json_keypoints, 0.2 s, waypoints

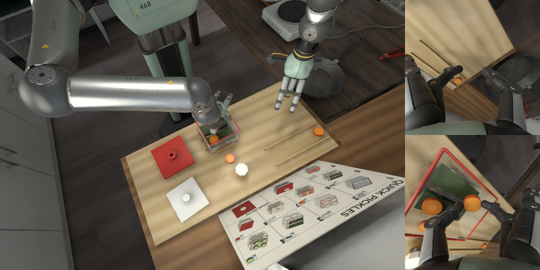R 428 28 100, -30 30 -90, -65 63 43, 31, tips 0 -25 145, 23 93 137, 0 24 147, -23 92 138. L 471 281 168, -1 0 -100, -71 71 1, 37, tips 0 28 145, 23 -102 129, 0 -27 147, -23 -103 129. Base. Camera 777 -137 761, -43 11 -90, 44 89 -10
{"right": {"points": [464.4, -7.9, 208.4, 444.4, 11.7, 89.0, 411.3, 44.2, 110.8], "thumb": [0.0, -25.2, 145.1], "index": [23.0, 92.9, 137.0], "middle": [0.0, 23.7, 146.8], "ring": [-23.0, 91.5, 137.5]}, "left": {"points": [472.6, 281.7, 287.8, 451.3, 301.4, 168.0, 491.3, 261.2, 167.6], "thumb": [0.0, 27.9, 144.9], "index": [23.0, -102.4, 129.4], "middle": [0.0, -26.5, 146.8], "ring": [-23.0, -102.6, 128.8]}, "base": [0.0, 0.0, 0.000]}

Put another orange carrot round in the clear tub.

{"right": {"points": [460.1, -4.3, 198.9, 434.9, 18.7, 82.4, 411.1, 41.7, 97.8], "thumb": [0.0, -22.4, 144.2], "index": [23.0, 93.0, 136.9], "middle": [0.0, 18.1, 145.8], "ring": [-23.0, 91.4, 137.3]}, "left": {"points": [471.9, 282.7, 287.1, 451.5, 301.9, 167.0, 491.6, 261.9, 167.1], "thumb": [0.0, 28.6, 144.9], "index": [23.0, -102.4, 129.5], "middle": [0.0, -25.0, 146.8], "ring": [-23.0, -103.3, 128.6]}, "base": [-0.4, -0.2, 0.000]}
